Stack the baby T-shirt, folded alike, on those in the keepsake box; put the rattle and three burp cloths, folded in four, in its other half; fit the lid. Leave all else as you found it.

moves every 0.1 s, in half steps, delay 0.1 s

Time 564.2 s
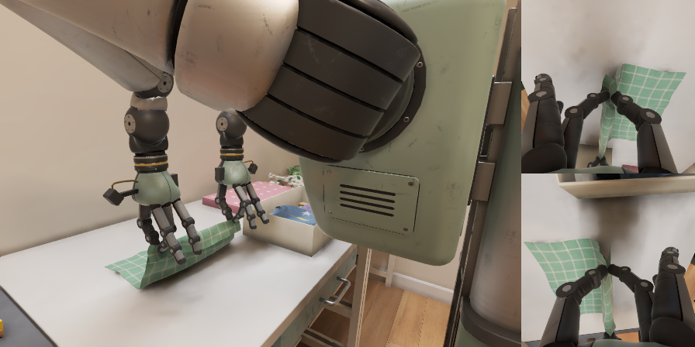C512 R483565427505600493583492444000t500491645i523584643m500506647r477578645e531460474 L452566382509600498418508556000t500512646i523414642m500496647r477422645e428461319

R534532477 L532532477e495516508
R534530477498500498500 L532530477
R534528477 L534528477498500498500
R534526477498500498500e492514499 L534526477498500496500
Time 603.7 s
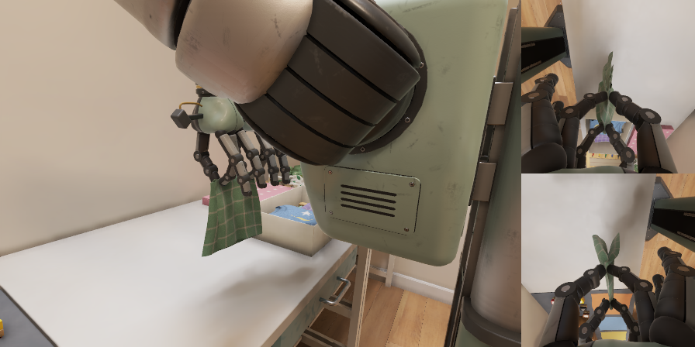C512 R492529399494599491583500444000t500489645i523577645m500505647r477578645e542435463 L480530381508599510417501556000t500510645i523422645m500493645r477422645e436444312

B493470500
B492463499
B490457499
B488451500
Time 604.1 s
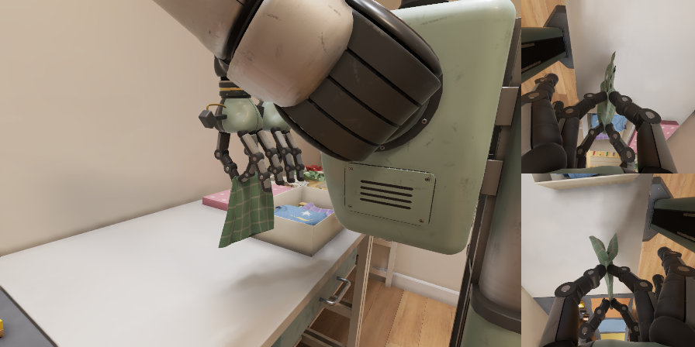C512 R502529408494599491582500443000t500489645i523577645m500505647r477578645e552435472 L490529390507599510417500556000t500510645i523422645m500493645r477422645e446444322

B487446500
B486441499
B486437499
B485435500
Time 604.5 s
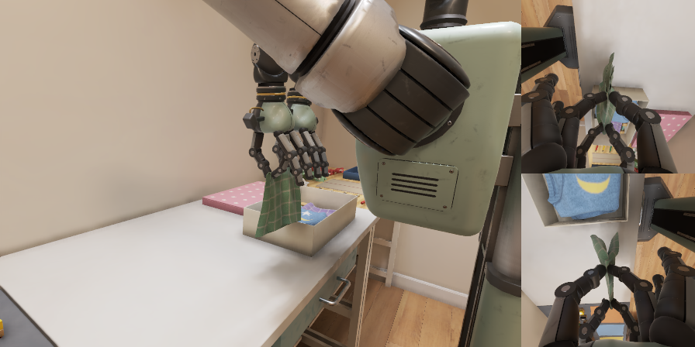C512 R519529424494599491582500443000t500489645i523577645m500505647r477578645e570435488 L508529406507599510417500556000t500510645i523422645m500492645r477422645e464444338

B484433500
B484432499
B484431499
B484433499
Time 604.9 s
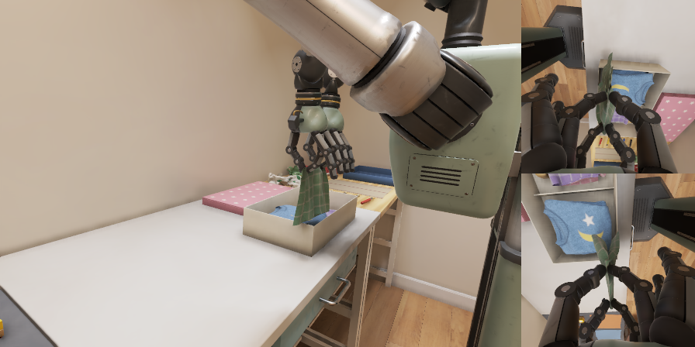C512 R542529445494599491582500443000t500489645i523577645m500505647r477578645e592435508 L530529427507599510417500556000t500510645i523422645m500492645r477422645e486444358

B485435499
B486437500
B486441500
B487445499
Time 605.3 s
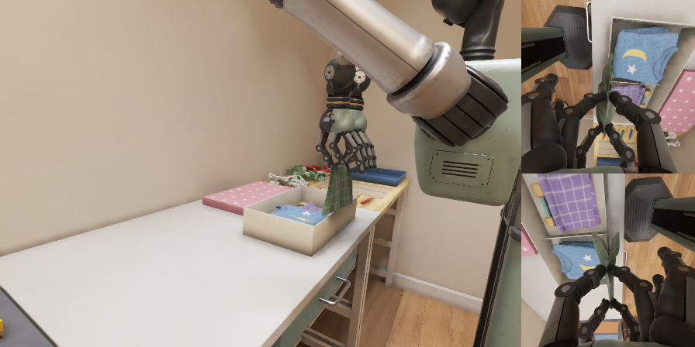C512 R564529466493599490582500443000t500489645i523577645m500505647r477578645e614435529 L552529448507599510418500557000t500510645i523422645m500492645r477422645e508444379

B488450499
B490456500
B492462500
B493469500
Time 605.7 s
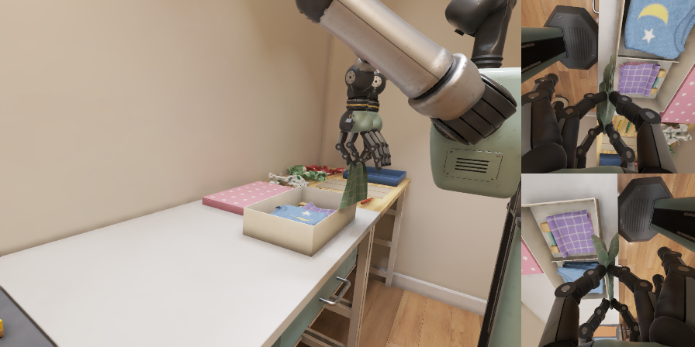C512 R581529481493599490582500443000t500489645i523577645m500505647r477578645e631435544 L569529464507599510418500557000t500510645i523422645m500492645r477422645e524444395

B494477500
B496485500
B498493500
hold
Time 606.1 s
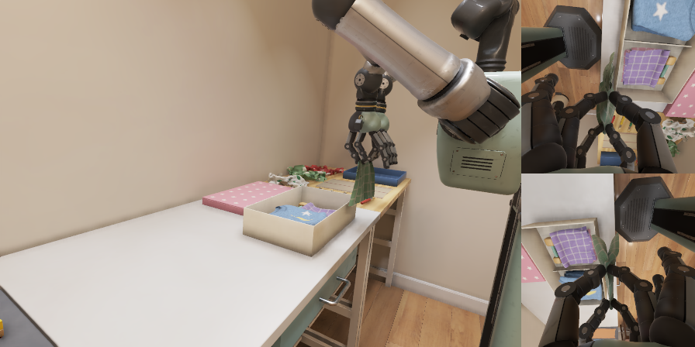C512 R590529489493599490582500443000t500489645i523577645m500505647r477578645e639435552 L578529472507599510418500557000t500510645i523422645m500492645r477422645e533444402

hold
hold
hold
hold
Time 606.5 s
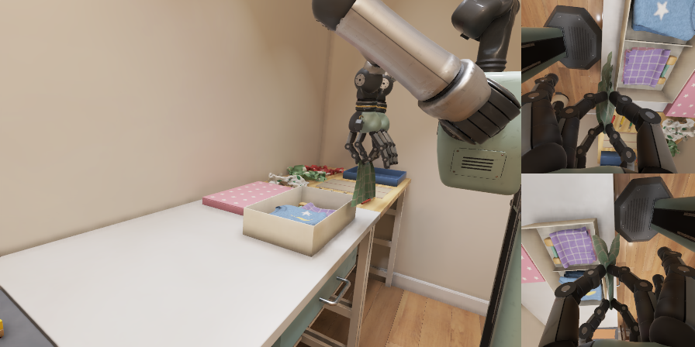C512 R589529489494599491582500443000t500489645i523577645m500505647r477578645e640435552 L577530471507599510418500557000t500510645i523422645m500492645r477422645e533444402

hold
hold
hold
hold
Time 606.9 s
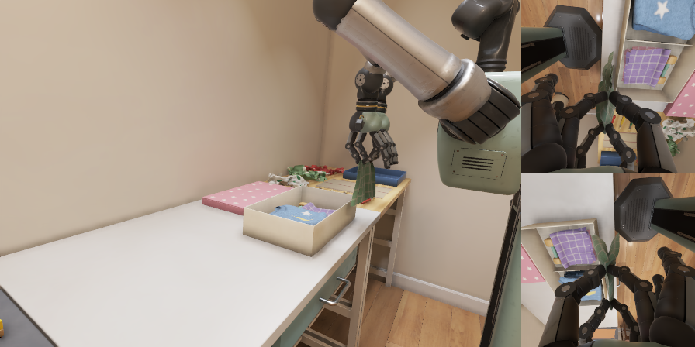C512 R590529489494599491582500443000t500489645i523577645m500505647r477578645e640435552 L578529471507599510418500557000t500510645i523422645m500492645r477422645e533444403

R505504494 L505504494
R507510491 L507508491
R509516487500498500500 L509516487
R509524485 L509522485500498500500
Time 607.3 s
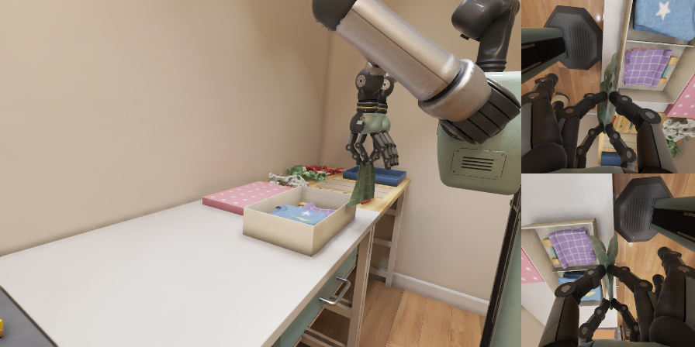C512 R590530488494599491582500443000t500489645i523577645m500505647r477578645e639435552 L578531470507599510418500557000t500510645i523422645m500492645r477422645e533445402

R505534490498498502500 L507532491
R502540496 L504542496
R502538500 L502540500
R500532502498500498500 L498532502500500498500
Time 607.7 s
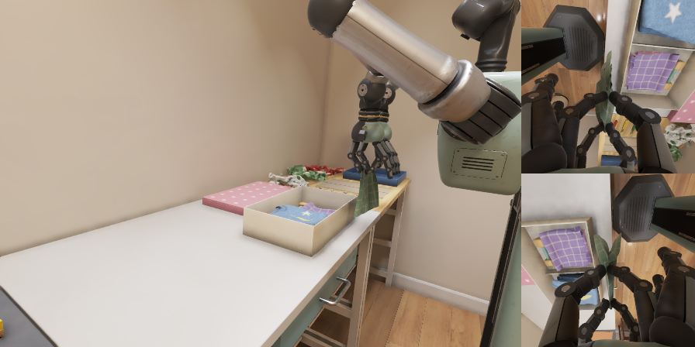C512 R591537486493599490583500444000t500489645i523577645m500505647r477578645e634438552 L579538468507599510417500556000t500510645i523422645m500492645r477422645e531448404

R489522509498500496500 L487522509498500496500
R476514516497500494500e491514505 L476514516497500494500
R466510523495500493500 L466510523495500493500
R459508526495500493500 L459508528495500493500e495512508
